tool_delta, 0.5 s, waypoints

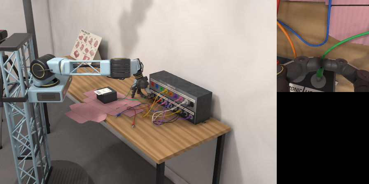R 57 1075 2211, 29 95 6, -66 16 74, 0, tips 0 -15 159, 30 119 162, 0 7 158, -30 118 162. Base. Camera 1112, 0 42 91, 100 0 0

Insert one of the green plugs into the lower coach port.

R489501502500500500501t500512493i500487509m500485492r500488508 B500500500
